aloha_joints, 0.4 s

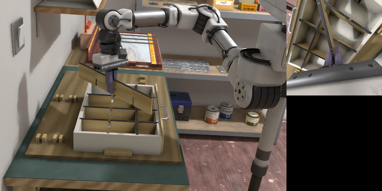R joints 73 110 -84 106 -63 92 77, 668 -124 133, -9 8 -99, 69 72 -1, 5. Torso joints 608. Base. Camera 555 953 602, 1 -91 -41, -100 -4 7
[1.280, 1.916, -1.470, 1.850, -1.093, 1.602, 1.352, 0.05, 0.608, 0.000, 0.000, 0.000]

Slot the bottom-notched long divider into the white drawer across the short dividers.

[1.330, 1.925, -1.482, 1.894, -1.087, 1.496, 1.936, 0.00, 0.607, 0.000, 0.000, 0.000]
